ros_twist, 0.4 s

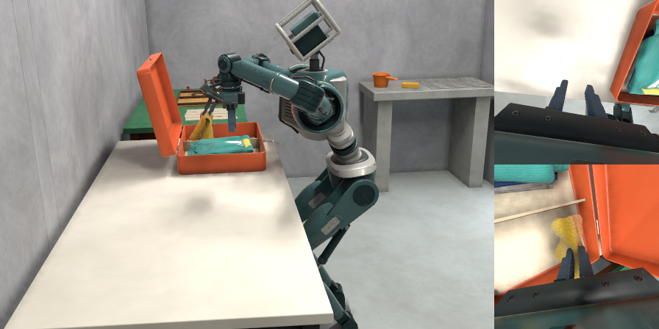R 452 -232 144, 48 -1 -88, 88 0 48, 10. L 352 322 222, 0 -1 -100, -9 -100 1, 34. Base. Camera 375 2186 688, -3 -95 -31, -100 5 -3

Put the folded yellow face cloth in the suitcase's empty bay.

right_twist: {linear: {x: -0.063, y: 0.000, z: -0.064}, angular: {x: 0.00, y: -0.09, z: 0.02}}
right_gripper: {position: 0.006}
left_twist: {linear: {x: 0.000, y: 0.000, z: 0.000}, angular: {x: 0.00, y: 0.00, z: 0.00}}
left_gripper: {position: 0.034}
cmd_vel: {linear: {x: 0.000, y: 0.000}, angular: {z: 0.000}}
